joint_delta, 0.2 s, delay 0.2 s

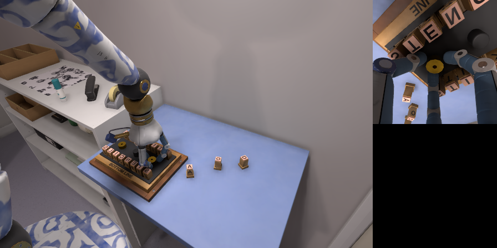R joints -39 25 -26 123 18 36 -25, 424 103 49, 0 -1 -100, 91 41 0, 28, tips 0 -22 146, 20 11 146, -19 7 145. Torso joints 512. Base. Camera 131 -263 510, 64 49 -60, 57 -82 -6

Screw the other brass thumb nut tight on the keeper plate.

R503504502499504499498496t500505500i496498500m499505502 B500500500
